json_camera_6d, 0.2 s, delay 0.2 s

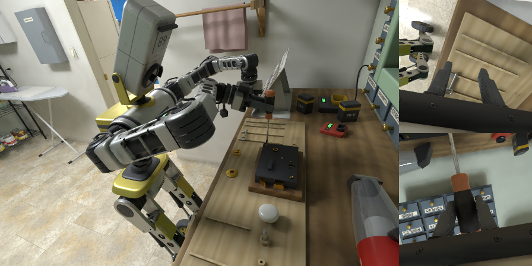R 229 -92 680, 96 27 -4, 18 -53 83, 32. L 233 -119 955, 14 84 52, 97 0 -26, 45. Base. Camera 539, -14 -84 -52
{"right": {"position": [0.229, -0.092, 0.680], "rotation": [-0.201, 0.808, 0.555, 0.179, -0.526, 0.831], "gripper": 0.032}, "left": {"position": [0.233, -0.119, 0.955], "rotation": [0.219, -0.536, 0.815, 0.966, 0.001, -0.258], "gripper": 0.045}, "base": [0.000, 0.000, 0.000]}

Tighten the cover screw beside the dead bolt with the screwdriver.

{"right": {"position": [0.231, -0.091, 0.664], "rotation": [-0.203, 0.823, 0.531, 0.098, -0.523, 0.847], "gripper": 0.000}, "left": {"position": [0.233, -0.119, 0.955], "rotation": [0.219, -0.536, 0.815, 0.966, 0.001, -0.259], "gripper": 0.045}, "base": [0.000, 0.000, 0.000]}
